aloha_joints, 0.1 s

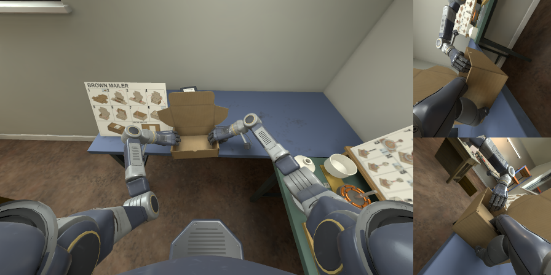R joints 26 45 -57 57 86 -69 -92, 546 -50 805, 18 24 -95, -12 97 22, 17, tips 16 34 123, 21 66 125, 5 66 125, -13 65 121, -28 65 110. L joints 6 26 16 70 46 -90 -122, 548 178 801, 49 -16 -86, 9 99 -14, 4, tips 16 -37 124, 21 -56 124, 3 -55 126, -12 -55 121, -27 -57 108. Torso joints 580. Base. Head 0 53. Camera 103 -1 1434, 61 0 -79, 0 -100 0
[0.105, 0.452, 0.272, 1.225, 0.805, -1.564, -2.124, 0.04, 0.016, -0.037, 0.124, 0.021, -0.056, 0.124, 0.003, -0.055, 0.126, -0.012, -0.055, 0.121, -0.027, -0.057, 0.108, 0.458, 0.788, -0.995, 0.999, 1.499, -1.208, -1.605, 0.18, 0.016, 0.034, 0.123, 0.021, 0.066, 0.125, 0.005, 0.066, 0.125, -0.013, 0.065, 0.121, -0.028, 0.065, 0.110, 0.580, 0.000, 0.000, 0.000, 0.001, 0.918]

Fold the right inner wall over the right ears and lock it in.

[0.095, 0.410, 0.277, 1.213, 0.811, -1.488, -2.193, 0.00, 0.020, -0.068, 0.107, 0.020, -0.045, 0.119, 0.004, -0.044, 0.121, -0.011, -0.051, 0.120, -0.028, -0.056, 0.109, 0.452, 0.792, -0.998, 1.002, 1.489, -1.200, -1.586, 0.03, 0.017, 0.050, 0.117, 0.021, 0.056, 0.122, 0.005, 0.059, 0.122, -0.013, 0.063, 0.120, -0.028, 0.064, 0.110, 0.579, 0.000, 0.000, 0.000, 0.002, 0.918]
